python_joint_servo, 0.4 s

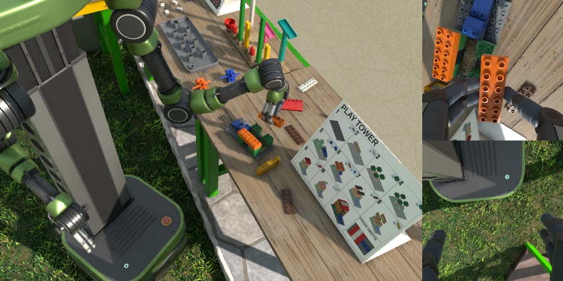R joints 1 -45 112 -1 -107 -1, 73 -222 615, 0 0 -100, 100 0 0, 126, tips 0 -75 146, 12 74 147, -12 74 147. L joints 34 10 115 -24 -101 -134, 432 484 868, 5 -14 -99, 3 99 -14, 25, tips 0 20 144, 12 -22 146, -12 -22 146. Torso joints 557. Base. Camera 823 -417 1942, -37 50 -79, 80 60 0
right.servo_j([0.023, -0.780, 1.949, -0.015, -1.869, -0.023])
right.gripper.move(0.126)
right.move_thumb(0.000, -0.075, 0.146)
right.move_index(0.012, 0.074, 0.147)
right.move_middle(-0.012, 0.074, 0.147)
left.servo_j([0.589, 0.173, 2.001, -0.424, -1.771, -2.340])
left.gripper.move(0.025)
left.move_thumb(0.000, 0.020, 0.144)
left.move_index(0.012, -0.022, 0.146)
left.move_middle(-0.012, -0.022, 0.146)
torso.move(0.557)
base.move(0.000, 0.000, 0.000)

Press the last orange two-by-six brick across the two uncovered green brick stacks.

left.servo_j([0.477, 0.038, 2.103, -0.463, -1.645, -2.481])
left.gripper.move(0.010)
left.move_thumb(0.000, -0.007, 0.132)
left.move_index(0.012, 0.004, 0.135)
left.move_middle(-0.012, 0.004, 0.135)
